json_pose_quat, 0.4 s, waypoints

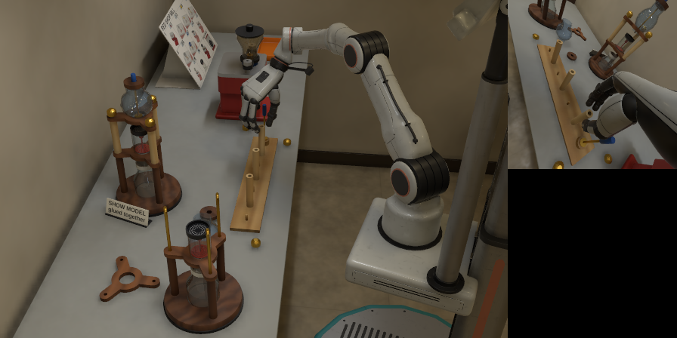R 623 -314 136, 0 0 -100, 55 84 0, 34, tips 22 39 177, 34 94 177, 9 94 178, -14 57 94, -30 55 85. Base. Camera -57 1322 1244, 32 -74 -59, -92 -39 -1
{"arm": {"position": [0.623, -0.314, 0.136], "rotation": [0.000, 0.287, 0.958, -0.001], "gripper": 0.034, "thumb": [0.022, 0.039, 0.177], "index": [0.034, 0.094, 0.177], "middle": [0.009, 0.094, 0.178], "ring": [-0.014, 0.057, 0.094], "little": [-0.030, 0.055, 0.085]}, "base": [0.000, 0.000, 0.000]}

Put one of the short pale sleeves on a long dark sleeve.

{"arm": {"position": [0.623, -0.314, 0.122], "rotation": [0.001, 0.287, 0.958, 0.000]}}
